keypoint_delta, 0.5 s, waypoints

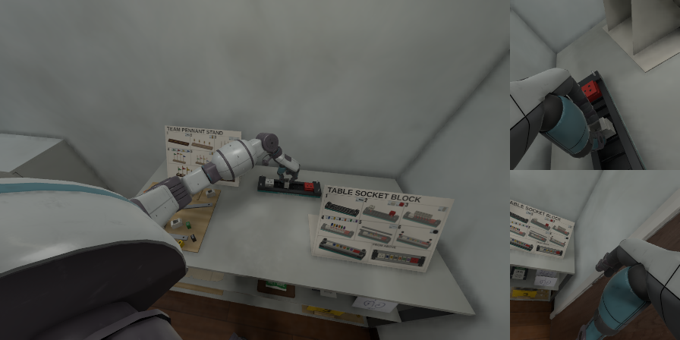R 465 142 -284, 0 100 0, 56 0 83, 119, tips 21 -14 152, 30 130 154, 6 130 154. L 170 660 601, 2 100 1, -99 2 11, 7, tips 22 -38 153, 24 -76 155, 9 -56 78. Base. Head 34 44. Camera 731, 0 70 72, 100 0 0

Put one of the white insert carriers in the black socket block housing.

R500500500t500500500i500500500m500500500 L500516500507501499493501501t502486496i502514496m500500500
